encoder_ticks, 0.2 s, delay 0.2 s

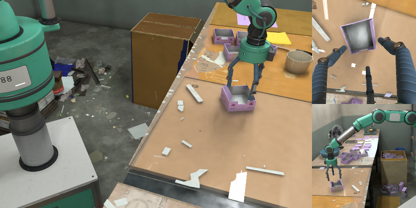R joints -58 58 15 50 0 56 49, 540 814 841, 0 0 -100, -15 99 0, 112. Torso joints 155. Camera 1239 83 1483, -72 35 -60, 44 90 0
1389,2711,2224,2616,2048,2689,2610,112,155

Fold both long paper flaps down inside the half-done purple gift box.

1387,2720,2233,2619,2048,2669,2606,112,155
